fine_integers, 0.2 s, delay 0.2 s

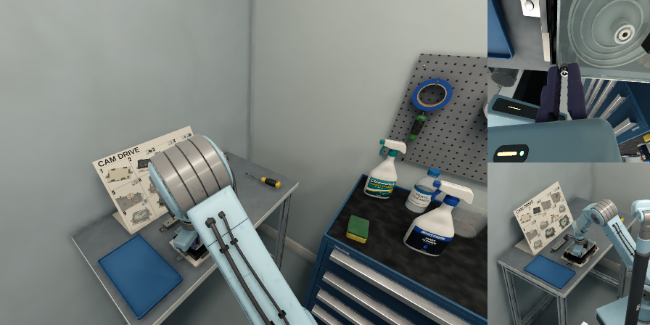R 524 121 72, 0 0 -100, 73 -68 0, 10. Base. Camera 23 152 682, 79 -31 -53, -37 -93 0
52414,12060,7236,-28809,-12493,24,964,0,0,0

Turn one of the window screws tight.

52222,11941,7235,-31038,-4708,19,2463,-20,-4,5
